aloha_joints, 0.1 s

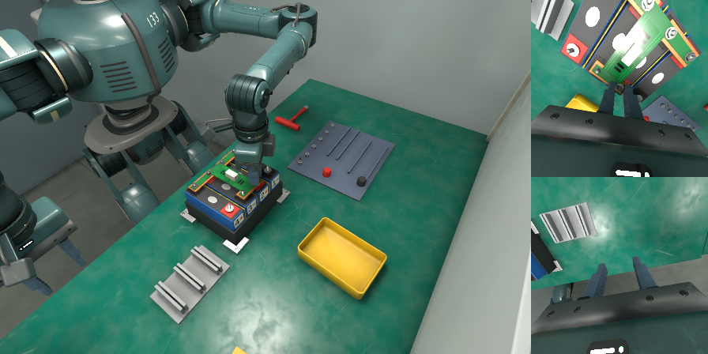R joints 102 75 -90 110 -83 100 -150, 400 -372 992, 0 0 -100, 8 -100 0, 46. L joints 91 16 -90 90 -89 90 105, 455 11 927, 0 -1 -100, -51 86 -1, 16. Torso joints 351. Base. Camera 791 -312 1425, -47 49 -73, 76 65 -4
[1.593, 0.280, -1.573, 1.574, -1.551, 1.569, 1.833, 0.15, 1.777, 1.312, -1.571, 1.912, -1.457, 1.742, -2.616, 0.42, 0.351, 0.000, 0.000, 0.000]

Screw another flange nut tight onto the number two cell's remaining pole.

[1.594, 0.279, -1.574, 1.574, -1.553, 1.569, 2.274, 0.15, 1.777, 1.313, -1.571, 1.912, -1.457, 1.742, -2.616, 0.42, 0.351, 0.000, 0.000, 0.000]
